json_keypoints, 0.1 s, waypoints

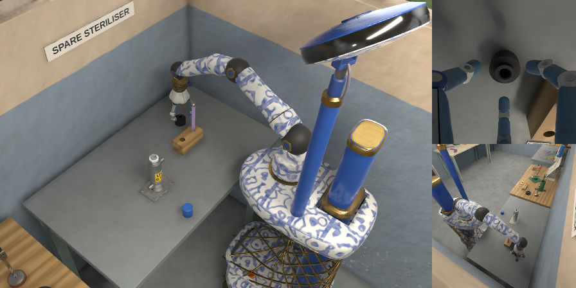R 668 -70 63, 1 0 -100, -93 37 -1, 68, tips 0 -43 146, 36 21 146, -36 21 146. Base. Camera -307 1059 1462, 38 -56 -73, -80 -59 4
{"arm": {"points": [666.5, -69.6, 182.6, 708.7, -85.7, 63.0, 626.7, -53.3, 62.2], "thumb": [0.0, -42.6, 146.4], "index": [35.9, 20.7, 146.2], "middle": [-36.4, 21.2, 146.3]}, "base": [0.0, 0.0, 0.000]}

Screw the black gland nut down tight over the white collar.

{"arm": {"points": [664.9, -70.3, 158.3, 704.1, -85.1, 38.7, 628.4, -55.2, 37.9], "thumb": [0.0, -38.8, 145.9], "index": [30.9, 17.4, 145.6], "middle": [-31.4, 18.2, 145.8]}, "base": [0.2, 0.1, 0.000]}
